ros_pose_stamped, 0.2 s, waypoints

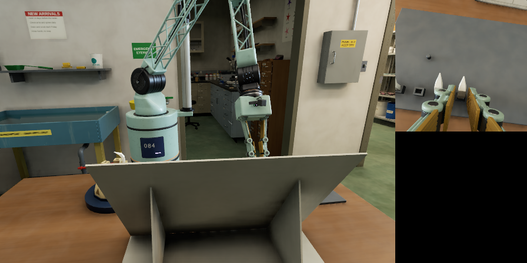R 550 424 52, 45 -1 -89, -2 -100 0, 23. Camera 1265 103 399, -95 12 -29, 14 99 -2
pose: {position: {x: 0.5503, y: 0.4241, z: 0.0523}, orientation: {x: 0.973, y: -0.012, z: 0.231, w: 0.003}}
gripper: {position: 0.0231}

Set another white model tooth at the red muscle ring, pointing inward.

pose: {position: {x: 0.5507, y: 0.4242, z: 0.0524}, orientation: {x: 0.973, y: -0.012, z: 0.232, w: 0.002}}
